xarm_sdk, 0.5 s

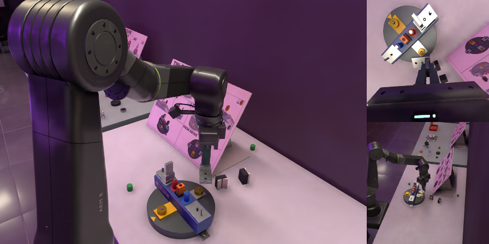R 495 153 140, 0 1 -100, 63 78 0, 7. Base. Camera 83 -276 613, 53 68 -51, 79 -61 0
arm.set_servo_cartesian([495.4, 153.2, 140.1, 179.8, -0.2, 140.8])
arm.set_gripper_position(55)
base.move(0.0, 0.0, 0.0)

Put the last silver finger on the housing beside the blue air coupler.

arm.set_servo_cartesian([448.0, 119.2, 157.7, 179.7, -0.2, 161.7])
arm.set_gripper_position(0)
base.move(0.0, -0.1, 0.0)
